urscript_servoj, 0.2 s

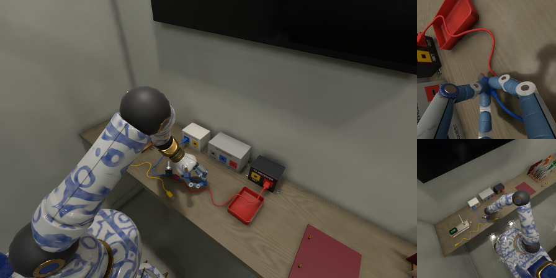R joints 17 45 39 117 93 -64 147, 518 -36 45, 27 -56 -78, -33 71 -62, 7, tips 0 -6 143, 13 5 145, -13 5 145. Torso joints 494. Base. Camera 127 -352 705, 61 45 -65, 62 -79 2
servoj([0.2972, 0.7941, 0.6839, 2.0452, 1.6297, -1.1134, 2.5607])
rq_move(243)
set_thumb([0.000, -0.006, 0.143])
set_index([0.013, 0.005, 0.145])
set_middle([-0.013, 0.005, 0.145])
set_torso([0.494])
set_base([0.000, 0.000, 0.0000])

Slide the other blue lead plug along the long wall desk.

servoj([0.3078, 0.7670, 0.7102, 2.0541, 1.7563, -1.1829, 2.6175])
rq_move(248)
set_thumb([0.000, 0.003, 0.137])
set_index([-0.013, -0.004, 0.128])
set_middle([0.013, -0.005, 0.128])
set_base([0.000, 0.000, 0.0002])
